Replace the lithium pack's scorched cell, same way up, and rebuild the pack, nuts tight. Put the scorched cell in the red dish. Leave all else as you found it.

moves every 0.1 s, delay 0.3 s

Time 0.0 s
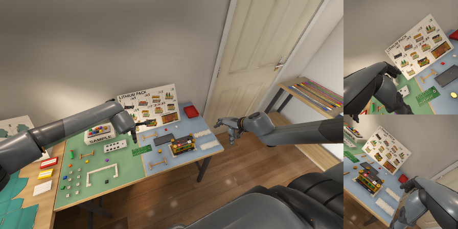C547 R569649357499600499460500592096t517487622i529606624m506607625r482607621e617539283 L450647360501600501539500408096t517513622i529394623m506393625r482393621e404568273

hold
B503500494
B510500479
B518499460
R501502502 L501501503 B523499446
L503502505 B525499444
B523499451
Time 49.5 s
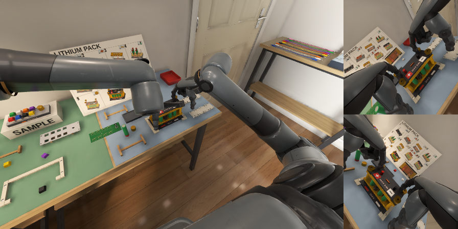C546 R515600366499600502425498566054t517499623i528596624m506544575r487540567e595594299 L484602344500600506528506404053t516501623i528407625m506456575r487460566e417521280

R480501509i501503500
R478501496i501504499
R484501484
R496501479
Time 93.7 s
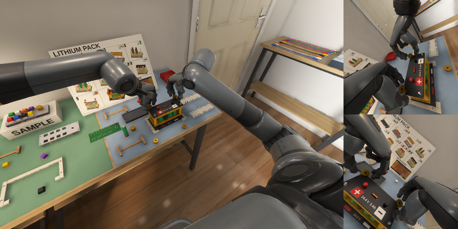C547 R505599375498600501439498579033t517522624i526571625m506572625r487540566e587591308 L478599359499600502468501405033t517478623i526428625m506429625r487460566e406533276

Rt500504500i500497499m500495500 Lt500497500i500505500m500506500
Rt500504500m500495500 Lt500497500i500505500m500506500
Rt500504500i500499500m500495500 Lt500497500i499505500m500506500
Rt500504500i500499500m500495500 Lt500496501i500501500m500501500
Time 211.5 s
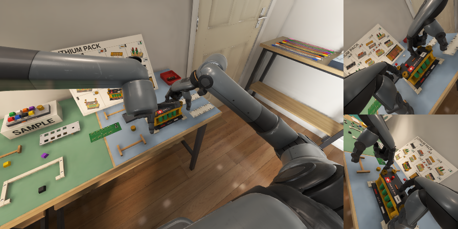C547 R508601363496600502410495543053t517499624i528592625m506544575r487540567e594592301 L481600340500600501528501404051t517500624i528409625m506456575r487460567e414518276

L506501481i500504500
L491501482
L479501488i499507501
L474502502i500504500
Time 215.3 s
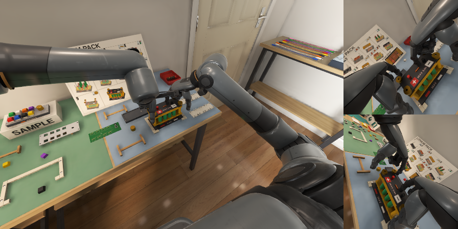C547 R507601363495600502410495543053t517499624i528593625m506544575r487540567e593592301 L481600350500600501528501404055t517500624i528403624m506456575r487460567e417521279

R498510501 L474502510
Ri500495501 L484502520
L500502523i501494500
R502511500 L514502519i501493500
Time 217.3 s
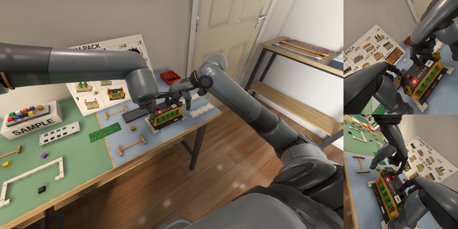C547 R507601363495600502410495543053t517499624i528593625m506544575r487540567e593592301 L481600350500600501528501404055t517500624i528403624m506456575r487460567e417521279

L475502510
L485502520
Ri500497500 L500502523i501494500
L514502519i501493499
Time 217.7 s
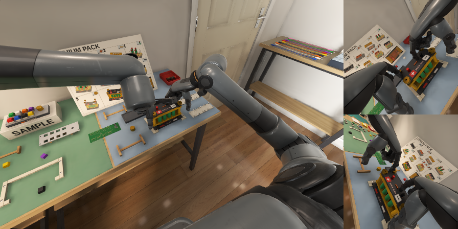C546 R507601363495600502410495543054t517499624i528594625m506544575r487540567e593592301 L477600344500600502527502404051t517500624i527410625m506456575r487460567e412519276

L521501508i501494499
L520501495
Ri500500501 L510501485i500501500
L499500481i500503500
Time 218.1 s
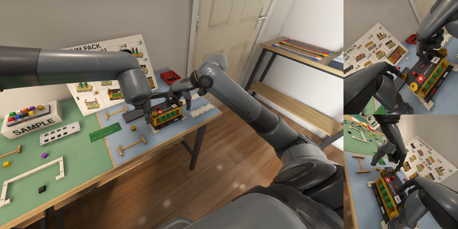C547 R508601363496600502410495543052t517499624i528591625m506544575r487540567e594592301 L477600351500600501528501404053t517500624i528406625m506456575r487460567e415521278

L496496486i500505501
L497493492i500506501
L500499498
Ri500498500 L502507501i500501500
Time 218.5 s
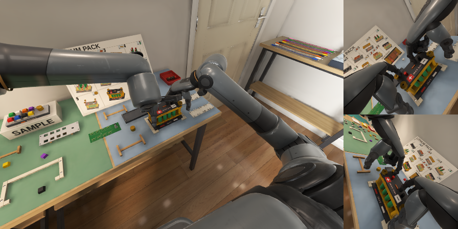C547 R507601363495600502410495542053t517499624i528594625m506544575r487540567e593592301 L482600345500600502527501404055t517500624i528402624m506456575r487460567e416520278

L511507498
L519504492
L515501485
L505501480
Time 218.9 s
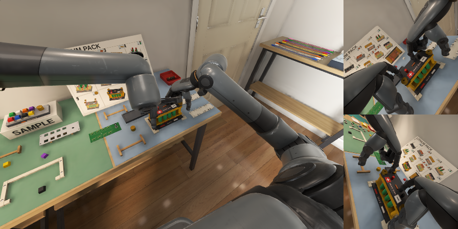C547 R507601363495600502410495543053t517499624i528593625m506544575r487540567e594592301 L482599343500600502528501404052t517500624i528408625m506456575r487460567e416519278

L491501483
L479501490i500506501e485493489
L474502503
L480502515
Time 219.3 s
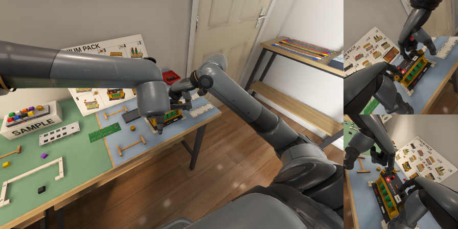C547 R507601363495600502410495542053t517499624i528593625m506544575r487540567e593592301 L488600337500600502527501404055t517500624i528403624m506456575r487460567e419518279

Ri500497501 L494501522i500497500
L507501522i501494500
L517501513i501493499
L523501501
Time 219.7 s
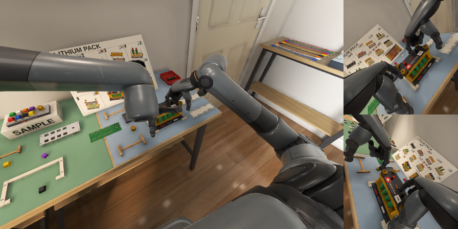C546 R508601363496600502410495543053t517499624i528593625m506544575r487540567e594592301 L481600336500600501527501404049t517500624i527413626m506456575r487460567e414517276

R502512500 L516500489
R501511500i500499500 L505500482
Ri500498500 L490501483i500504501
L479502490i500506501
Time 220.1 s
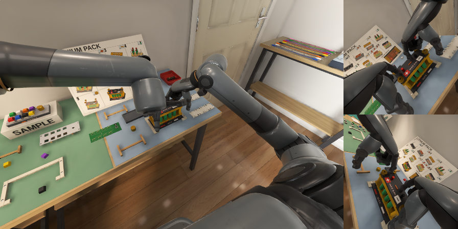C547 R507601363495600502410495543052t517499624i528592625m506544575r487540567e594592301 L486600341500600501528501404054t517500624i528403624m506456575r487460567e419518279

L473502503
R497510501 L478502515i500499500
Ri500495501 L493502522
R501511500 L506500523i501495500
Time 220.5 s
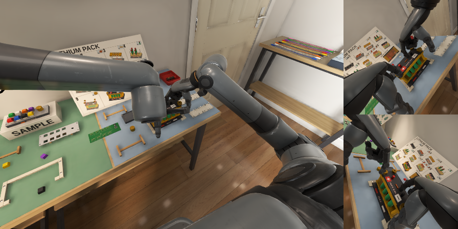C547 R507601363495600502410495542054t517499624i528596625m506544575r487540567e593592301 L485600334500600502526502404052t517500624i528409625m506456575r487460567e415516277

Ri500499500 L507495517
L503490511
Ri500499500 L500489507
L500490505
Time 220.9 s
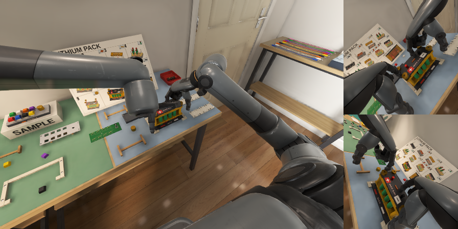C547 R507601363496600502410495543052t517499624i528591625m506544575r487540567e594592301 L482600341500600501528501404052t517500624i528408625m506456575r487460567e415518277

L500494503i500501500
L500498502
Ri500498501
hold
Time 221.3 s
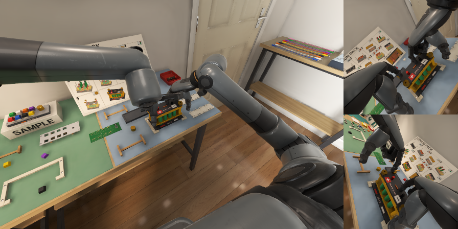C547 R507601363496600502410495543053t517499624i528593625m506544575r487540567e594592301 L483595344500600501528501404053t517500624i528406625m506456575r487460567e416517277

hold
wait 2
Ri500498501 L499507501
L498513500
L498514500
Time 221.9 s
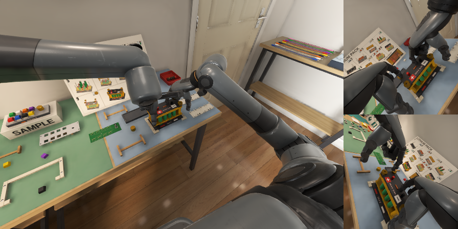C547 R507601363496600502410495543053t517499624i528593625m506544575r487540567e594592301 L483595344500600501528501404052t517500624i528407625m506456575r487460567e416517277

L496512501
L486507503
L477503506
L479502513
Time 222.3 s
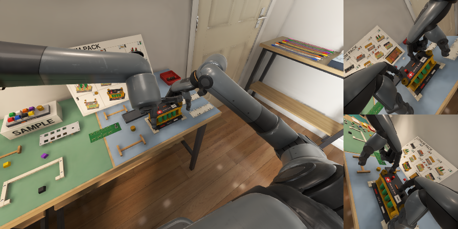C547 R507601363495600502410495543053t517499624i528593625m506544575r487540567e594592301 L482599343500600501528501404052t517500624i528407625m506456575r487460567e416518278

L487502520i500497499
Ri500498500 L501501522i501494499
L514501518i501493499
L521501507
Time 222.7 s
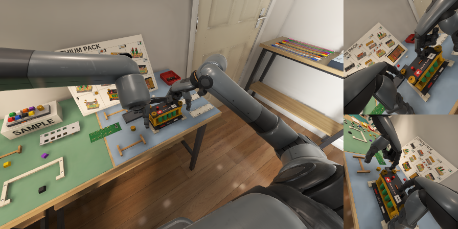C546 R508601363496600502410495543053t517499624i528593625m506544575r487540567e594592301 L475600346500600501528501404050t517500624i527412626m506456575r487460567e412519276

L520501494
Ri500499500 L510501485
L498501481i500503501
L485501487i500504501e487492489
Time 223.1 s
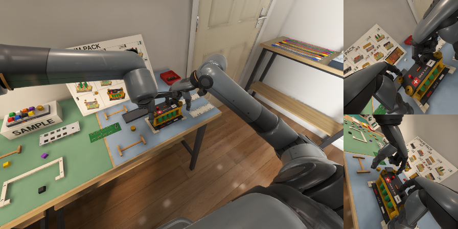C547 R507601363495600502410495543053t517499624i528593625m506544575r487540567e593592301 L480600351500600501528501404054t517500624i528403624m506456575r487460567e416521279

L475501496i499507501
L473502509i500503500
R498510501i500495501 L483503519
L499502523i501495499
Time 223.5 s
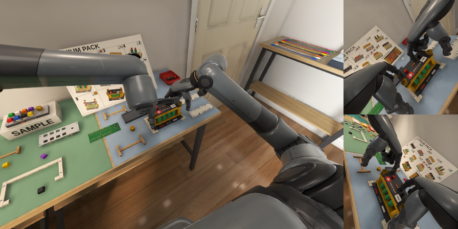C547 R507601363495600502410495542054t517499624i528596624m506544575r487540567e593592301 L479600344500600502526502403052t517500624i528408625m506456575r487460567e414519277

R501511500i500498501 L515501519i501496500
L522501506i500498500
Ri500499501 L521501493
L509501485
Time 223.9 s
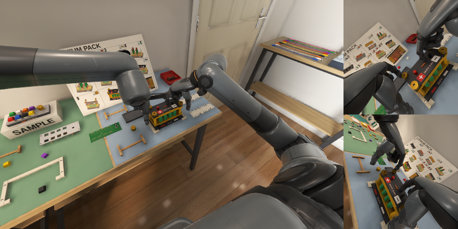C547 R507601363496600502410495543052t517499624i528591625m506544575r487540567e594592301 L476600350500600501528501404052t517500624i528408625m506456575r487460567e413520277

Ri500499500 L497501481i500504501
R500511500 L484501487i500504501
L476501496i500504500
L477501510
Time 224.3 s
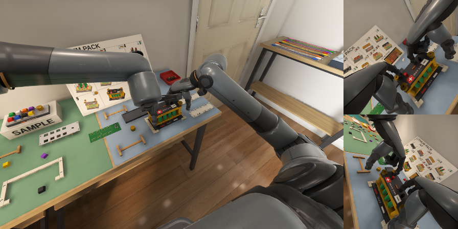C547 R507601363495600502410495542053t517499624i528593625m506544575r487540567e593592301 L482600347500600501527501404054t517500624i528405625m506456575r487460567e417520279

L486501520
L501501522i501495500
Ri500498501 L514501519i501493500
L521500507i501493500
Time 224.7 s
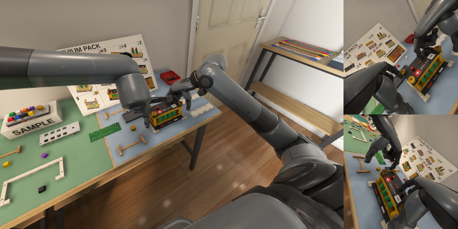C546 R508601363496600502410495543053t517499624i528593625m506544575r487540567e594592301 L475600346500600501527501404049t517500624i527413625m506456575r487460567e412519276

L521501494i500498500
L511501484
Ri500499500 L500500480i500503500
L496496486i500505500
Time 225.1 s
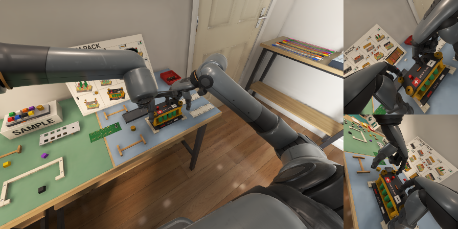C547 R507601363495600502410495543053t517499624i528592625m506544575r487540567e593592301 L480600350500600501528501404055t517500624i528403625m506456575r487460567e416521279

L498494493i500504500
Ri500497501 L501500498
L503507500
L511508497
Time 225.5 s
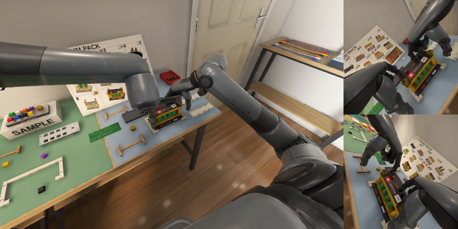C547 R507601363496600502410495543053t517499624i528593625m506544575r487540567e594592301 L482598344500600502528502404053t517500624i528406625m506456575r487460567e416518278

L519504493
Ri500498500 L515501486
L505501480e500491496
Ri500498500 L490501483i500503501
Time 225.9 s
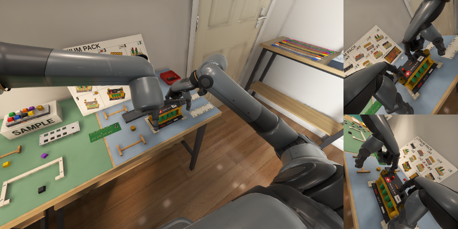C547 R507601363495600502410495543053t517499624i528592625m506544575r487540567e594592301 L485600342500600501528501404053t517500624i528406625m506456575r487460567e417518278

L479502490
L475502504i500501501
L481501515
Ri500497501 L495501522
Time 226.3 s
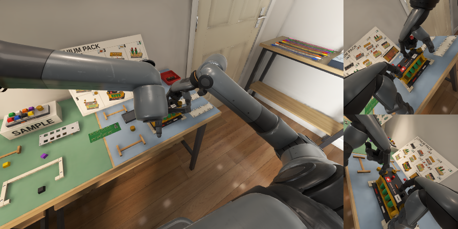C547 R507601363495600502410495542054t517499624i528594625m506544575r487540567e593592301 L486600334500600502527502404051t517500624i528409625m506456575r487460567e418516278

L508501522i501496499
L518500512
L522500500i500498499
Ri500499500 L515500489
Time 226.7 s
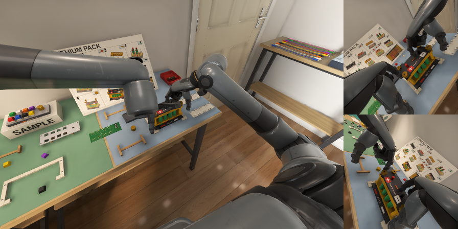C547 R508601363496600502410495543053t517499624i528592625m506544575r487540567e594592301 L481600340500600501528501404051t517500624i528410626m506456575r487460567e415517276

Ri500499500 L505501481i500503500
L491501482i500505501
L480501489i499507501
L474502503i500505501
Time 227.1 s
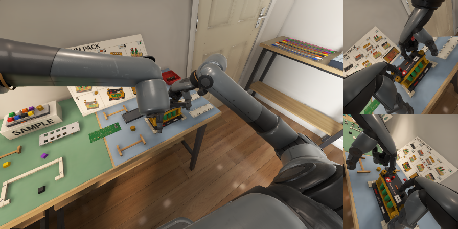C547 R507601363495600502410495542053t517499624i528593625m506544575r487540567e593592301 L488600338500600501528501404055t517500624i528402624m506456575r487460567e419517279

L479502515
Ri500496501 L493502522i500498500
L507500523i500497500
L508493517i500497500
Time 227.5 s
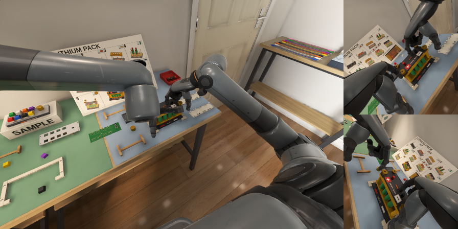C546 R508601363496600502410495543053t517499624i528593625m506544575r487540567e594592301 L482600335500600502527502404050t517500624i527412625m506456575r487460567e415516276

L503486511
Ri500498500 L501484508
L501486506
L501492504
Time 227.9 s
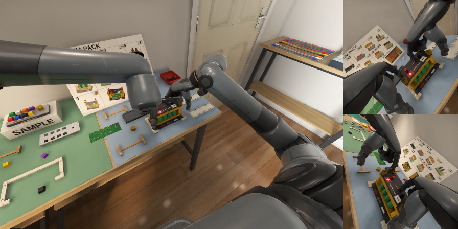C547 R507601363495600502410495543053t517499624i528593625m506544575r487540567e593592301 L482598342500600501528501404052t517500624i528407625m506456575r487460567e416517277

L500497502
Ri500498501
hold
L500501502
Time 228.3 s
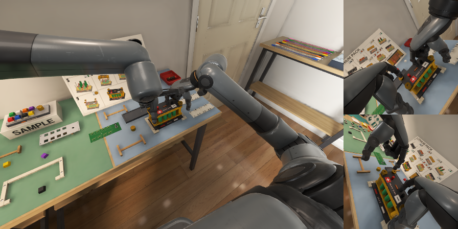C547 R507601363496600502410495543053t517499624i528593625m506544575r487540567e594592301 L483592344500600501528501404053t517500624i528407625m506456575r487460567e416516277

hold
hold
L499501502
hold
hold
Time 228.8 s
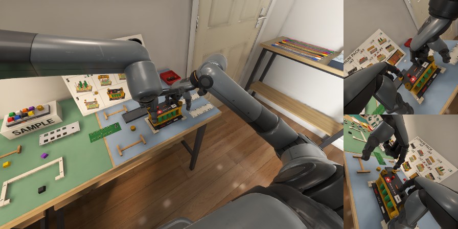C547 R507601363495600502410495543053t517499624i528593625m506544575r487540567e594592301 L483592344500600501528501404053t517500624i528407625m506456575r487460567e416516277

L499511502
L499520501
L498521499
L494515498
L484509500
L476504505
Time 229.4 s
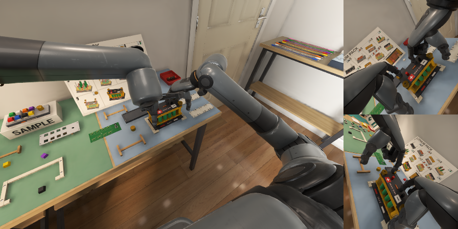C547 R507601363495600502410495543053t517499624i528593625m506544575r487540567e594592301 L483597344500600501528501404053t517500624i528407625m506456575r487460567e417517278

L479502513
L487502520
L502501522i501495499
L514501518i501494499e516502510
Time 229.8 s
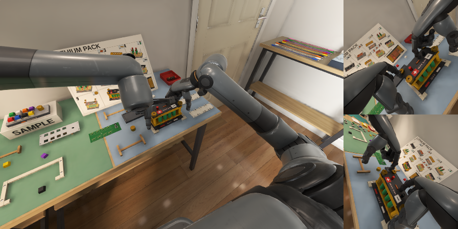C546 R507601363496600502410495543053t517499624i528593625m506544575r487540567e594592301 L476600344500600501528501404051t517500624i527410626m506456575r487460567e413519276

Ri500498500 L521501506
L521501494
L510501485i500502500
L497501481i500503500
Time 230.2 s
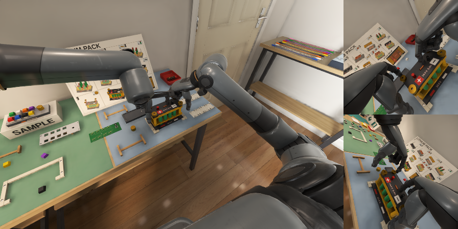C547 R507601363495600502410495543053t517499624i528592625m506544575r487540567e594592301 L478600351500600501528501404054t517500624i528405625m506456575r487460567e415520278

Ri500497501 L485501487i500504500
L475501496i500505501
L475502510
L485501520
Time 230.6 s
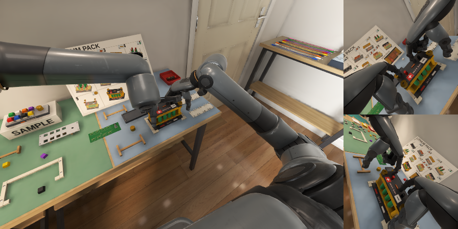C547 R507601363495600502410495542054t517499624i528594625m506544575r487540567e593592301 L481600344500600502526501404054t517500624i528405624m506456575r487460567e416519278

Ri500497501 L501501523i501496500
L515501518i500497500
Ri500498500 L521500506
L521500494i500501500
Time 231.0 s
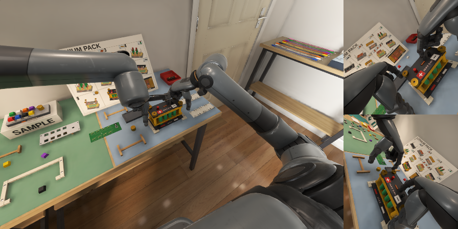C547 R508601363496600502410495543053t517499624i528592625m506544575r487540567e594592301 L474600349500600501528501404051t517500624i528409625m506456575r487460567e412519276

L510501484
Ri500498500 L500500480i500503500
L497493486i500504500
Ri500497501 L500486494
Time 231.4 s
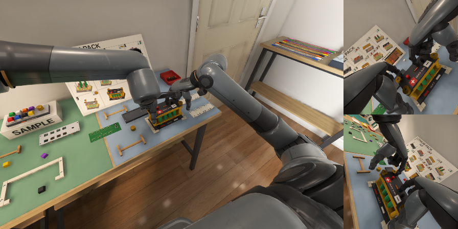C547 R507601363495600502410495543053t517499624i528593625m506544575r487540567e593592301 L482600349500600501528501404054t517500624i528404625m506456575r487460567e418520279

L503484500i500501500
L503486504i500499500
L501492504
L500497503
